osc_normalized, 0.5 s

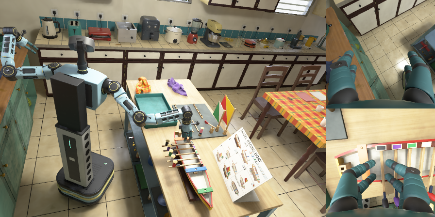R 68 -793 166, 1 -22 -98, -88 -46 9, 20, tips 18 -18 131, 19 18 131, -19 18 131, -19 -18 131. L 230 613 396, 62 11 -78, 8 -99 -7, 112, tips 19 66 131, 19 -66 131, -19 -66 131, -19 66 131. Base. Camera -1072 -795 1211, 79 14 -60, 29 -94 16

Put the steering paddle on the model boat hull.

[0.073, -0.019, 0.079, -0.253, -0.055, -0.074, 0.62, 0.000, 0.000, 0.000, 0.000, 0.000, 0.000, 0.000, 0.000, 0.000, 0.000, 0.000, 0.000, -0.001, 0.002, -0.001, 0.000, 0.000, 0.000, -1.00, 0.000, 0.000, 0.000, 0.000, 0.000, 0.000, 0.000, 0.000, 0.000, 0.000, 0.000, 0.000, 0.000, 0.000, 0.000]
